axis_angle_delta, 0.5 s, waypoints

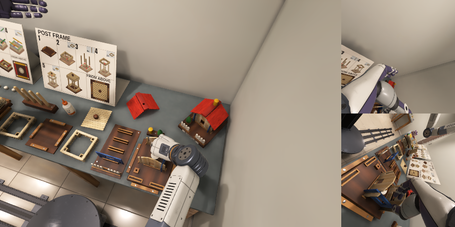R 557 -378 105, 45 12 -88, -22 97 1, 18, tips 15 30 124, 23 63 125, 7 63 125, -10 40 66, -22 39 59. L 547 37 542, 18 -98 1, -93 -17 33, 96, tips 15 12 123, 21 -106 124, 4 -106 125, -13 -107 122, -28 -104 102. Base. Camera 328 -521 766, 49 26 -83, 51 -86 3

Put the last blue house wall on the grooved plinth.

right position: -4.8 6.7 1.9; rotation: 0.04 0.00 -1.00 33.4; gripper: 1.8; thumb: 0.0 0.0 0.0; index: 0.0 0.0 0.0; middle: 0.0 0.0 0.0; ring: 0.0 0.0 0.0; little: 0.0 0.0 0.0
left position: -0.1 0.0 0.0
base: 0.0 0.0 0.0
